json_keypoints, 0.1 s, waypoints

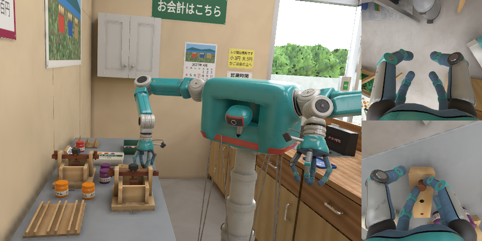R 297 -388 835, 2 -1 -100, 98 -18 2, 75, tips 0 -44 123, 13 0 126, 0 44 123, -12 0 126. L 421 408 1029, 40 13 -91, 11 -99 -9, 44, tips 0 29 123, 29 0 123, 0 -29 123, -29 0 123. Base. Camera 1294 633 1332, -76 -62 -19, -64 77 6
{"right": {"points": [295.2, -386.7, 954.8, 250.4, -379.0, 833.9, 344.1, -396.6, 835.7], "thumb": [0.0, -44.2, 123.2], "index": [12.6, 0.0, 125.9], "middle": [0.0, 44.5, 123.1], "ring": [-12.0, 0.0, 126.1]}, "left": {"points": [372.7, 391.9, 1137.7, 424.4, 375.9, 1025.9, 417.0, 439.6, 1031.9], "thumb": [0.0, 29.1, 123.3], "index": [28.9, 0.0, 123.2], "middle": [0.0, -28.6, 123.3], "ring": [-29.3, 0.0, 122.9]}, "base": [0.0, 0.0, 0.000]}

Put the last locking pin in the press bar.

{"right": {"points": [295.2, -387.5, 966.4, 251.2, -379.0, 845.3, 344.4, -396.7, 847.5], "thumb": [0.0, -44.3, 123.2], "index": [2.9, 0.0, 121.7], "middle": [0.0, 44.9, 123.9], "ring": [-2.2, 0.0, 121.6]}, "left": {"points": [373.6, 392.2, 1137.7, 424.5, 375.7, 1025.4, 417.4, 440.6, 1031.8], "index": [29.2, 0.0, 123.3], "middle": [0.0, -28.9, 123.3], "ring": [-29.6, 0.0, 123.0]}, "base": [-0.1, 0.0, 0.000]}
